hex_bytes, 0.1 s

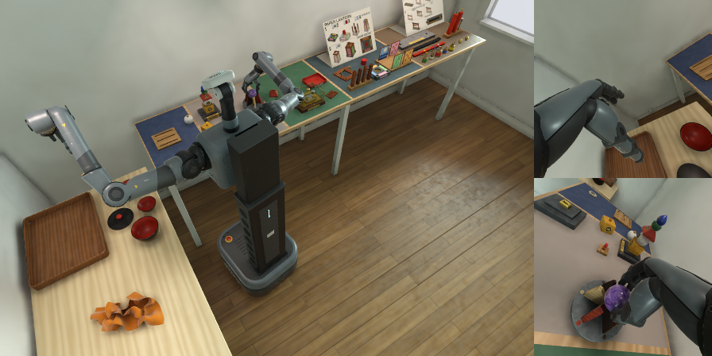R -157 1196 1667, 0 100 1, -96 0 -27, 45, tips 16 15 123, 26 77 125, 6 76 125, -14 43 56. L -876 883 934, 0 100 0, 62 0 -78, 96, tips 17 13 122, 29 -106 123, 6 -107 125, -18 -107 121. Base. Camera 1300, -4 78 63, 100 5 0

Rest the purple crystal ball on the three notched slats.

7FE7FF809800800800AEF800800800800800800800800800800800800800800800800800800000800800800800800800800800800800800800800800800
